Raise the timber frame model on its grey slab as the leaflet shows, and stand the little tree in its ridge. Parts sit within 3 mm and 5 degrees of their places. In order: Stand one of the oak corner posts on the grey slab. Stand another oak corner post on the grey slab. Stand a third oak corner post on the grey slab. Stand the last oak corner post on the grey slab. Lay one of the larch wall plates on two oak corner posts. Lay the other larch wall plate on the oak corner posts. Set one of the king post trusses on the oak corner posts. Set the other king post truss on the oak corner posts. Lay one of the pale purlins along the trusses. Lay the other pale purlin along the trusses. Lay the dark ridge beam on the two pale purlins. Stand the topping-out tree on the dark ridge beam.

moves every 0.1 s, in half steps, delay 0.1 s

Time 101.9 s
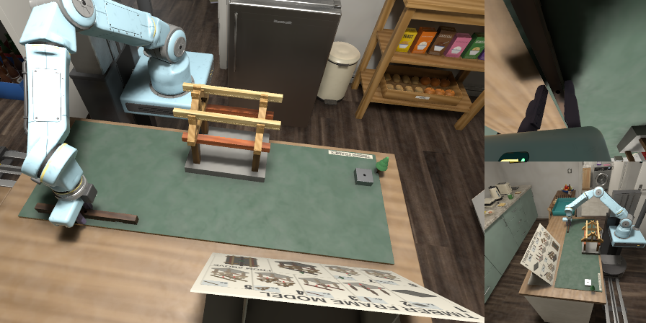C553 R414676343500600500509500600025e410586414

hold
hold
hold
R500484500
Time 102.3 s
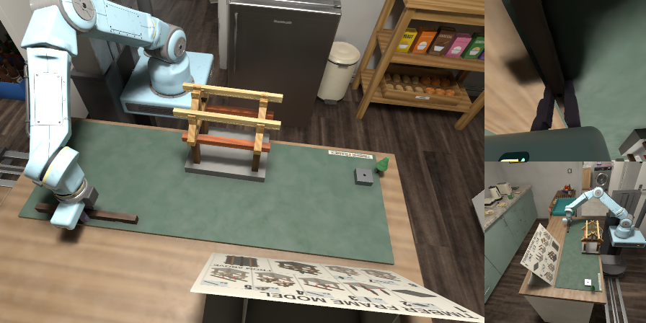C553 R414676343500600500509500600015e410586413

R502466501
R512450508
R528442516e512466527
R546434526
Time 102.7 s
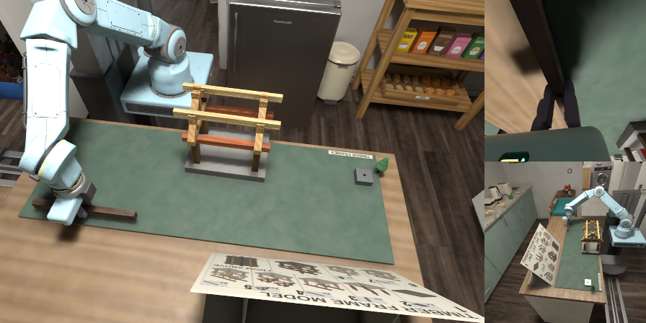C553 R415668344500600500509500600015e412581417

R558430534
R567432539
R569432540
R568436542500502500500
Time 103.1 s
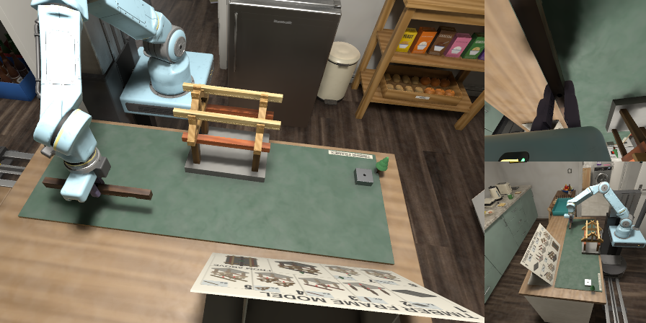C553 R428654352500600500509500600015e420570427

R573438541
R574440542
R574442544
R573444546501502498500
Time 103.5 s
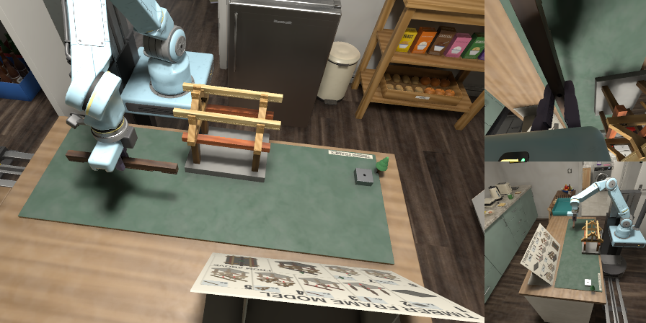C553 R442642360500600500510500600015e426563435

R576446545
R579448546e527478539
R579452546
R579454548
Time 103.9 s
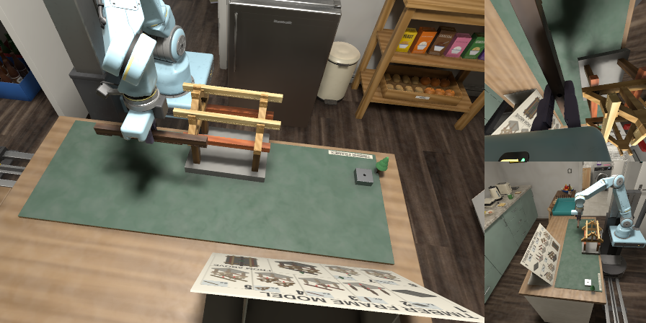C553 R461629371500600500510500599015e435556446

R583454549
R583458549
R583462549
R585468550
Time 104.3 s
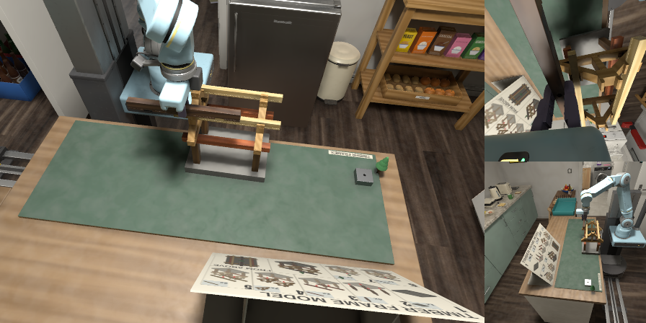C553 R476620381500600500511500599015e440554452

R583474549500502500500
R572486543
R558498534
R535510520
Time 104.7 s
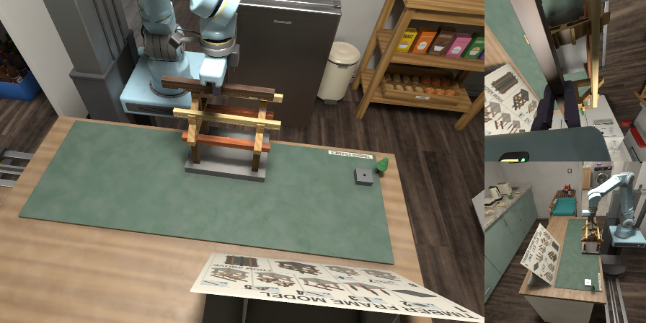C553 R494615392500600500511501599015e446553456

R515518507
R502514501
R500506500
hold
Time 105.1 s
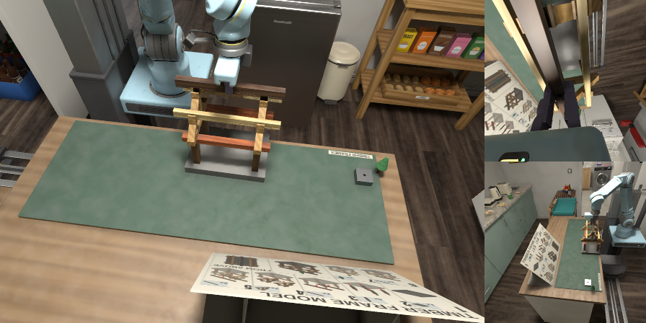C553 R498618394500600500511500599015e447553456

R500500500
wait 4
R500504500
R500506500499498502500
R500506500
